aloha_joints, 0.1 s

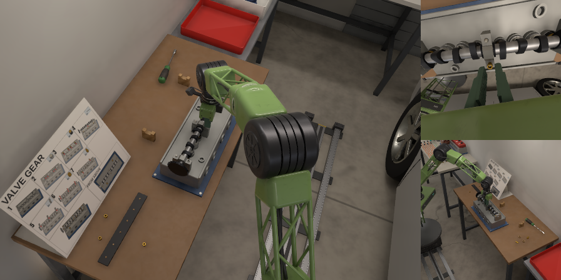R joints 8 37 86 -3 59 -58, 908 -130 155, -3 -4 -100, 78 -63 0, 18. Torso joints 548. Base. Camera 194 300 1205, 50 -31 -81, -40 -91 11
[0.141, 0.641, 1.495, -0.046, 1.029, -1.011, 0.17, 0.548, 0.000, 0.000, 0.000]

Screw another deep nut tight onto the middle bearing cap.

[0.141, 0.636, 1.505, -0.039, 1.008, -1.311, 0.17, 0.548, 0.000, 0.000, 0.000]
